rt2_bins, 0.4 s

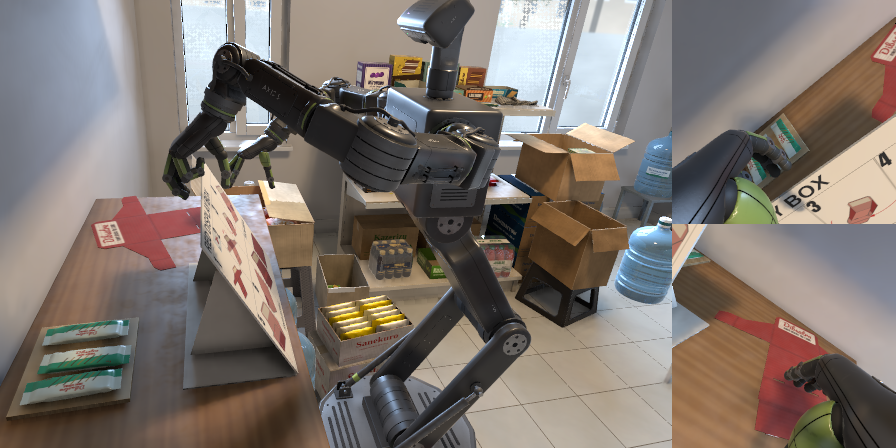R 433 -234 126, 7 15 -99, 99 12 9, 96, tips 15 -12 123, 21 106 124, 4 106 125, -13 107 122, -28 104 102. L 539 183 277, -20 0 -98, -98 -2 20, 57, tips 15 -10 124, 23 -82 125, 6 -83 125, -10 -40 66, -22 -39 60. Base. Camera 500 1037 597, -22 -88 -42, -97 21 7

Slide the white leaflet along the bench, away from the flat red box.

0 128 128 128 128 128 128 0 128 128 128 128 128 128 128 128 128 128 128 128 128 128 128 127 126 118 127 133 129 140 128 124 128 128 133 128 128 133 128 128 128 128 128 128 128 128 128 128
